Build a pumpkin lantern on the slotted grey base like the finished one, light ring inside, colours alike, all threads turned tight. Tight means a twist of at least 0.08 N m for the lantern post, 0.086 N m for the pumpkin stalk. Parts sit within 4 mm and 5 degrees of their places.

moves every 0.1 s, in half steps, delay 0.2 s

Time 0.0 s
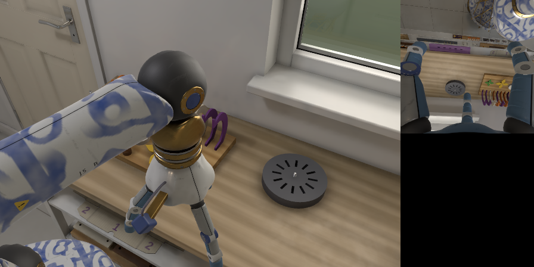C543 R492616335500600499443501582142t500418647i571541647m429541647e429568285

hold
R500494500
R500480500e500482500
R500464500e500464500
R500452500e500454500
R500446500e500454503
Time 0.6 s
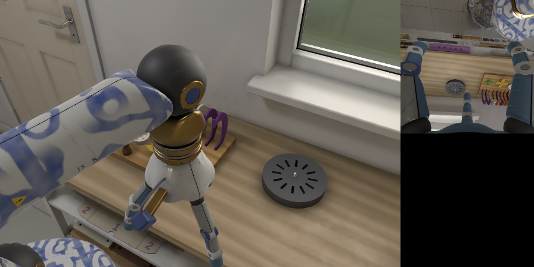C543 R492615335500600499443501582142t500418647i571541647m429541647e429567285

R500450500e500456503
R500460500e500458500
R500474500e500460497
hold
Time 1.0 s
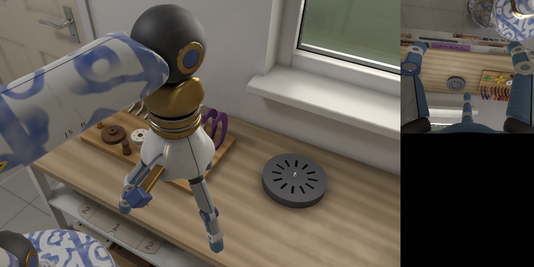C543 R492604335500600499443501582142t500418647i571541647m429541647e429558286

hold
hold
hold
hold
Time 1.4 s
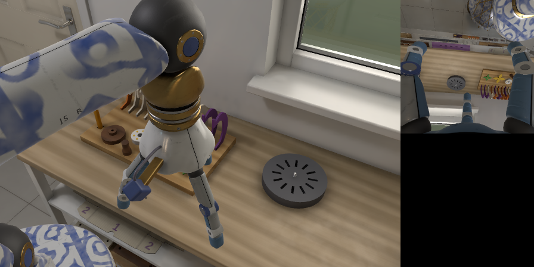C543 R491601335500600499443501582142t500418647i571541647m429541647e429553285

B501499502
B505494512
B511487528
B518480545
B524475558
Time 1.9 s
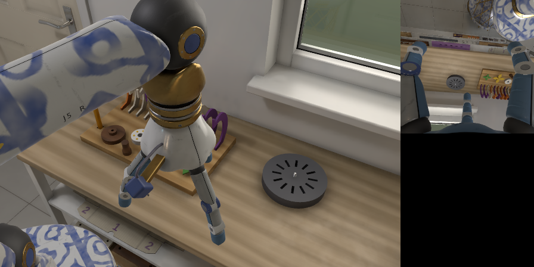C543 R492601336500600499441501581142t500418647i571541647m429541647e430553285

B529471567
B531469572
B531468573
B528471568
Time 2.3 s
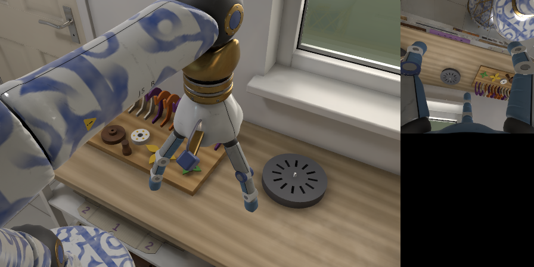C543 R501601346500600499430501571142t500418647i571541647m429541647e448553287

B525474559
B520480547
B513486531
B505494514
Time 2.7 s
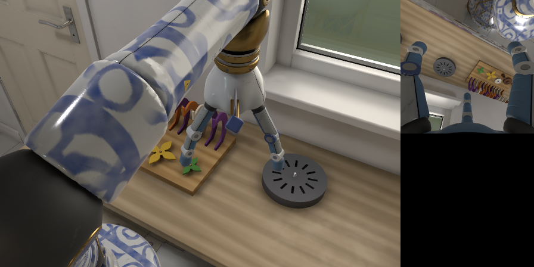C543 R511601363500600499416501555142t500418647i571541647m429541647e470553293

hold
hold
hold
hold
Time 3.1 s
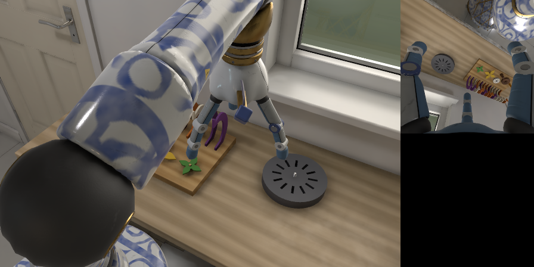C543 R512601366500600499414501551142t500418647i571541647m429541647e476553296

Rt500505500i496498500m504498500
Rt500510500i491495500m509495500
Rt500511500i490494500m510494500
Rt500510500i491495500m509495500
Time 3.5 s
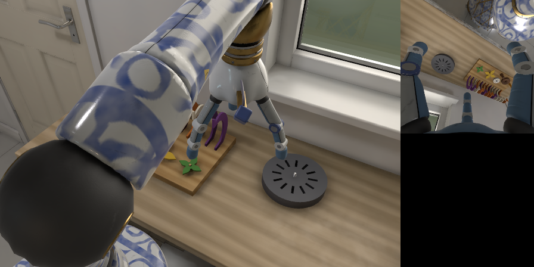C543 R512601366500600499414501551142t500421647i568539647m432539647e475553296

Rt500507500i491495500m509495500
Rt500506500i491495500m509495500
Rt500505500i491495500m509495500
Rt500506500i491495500m509495500
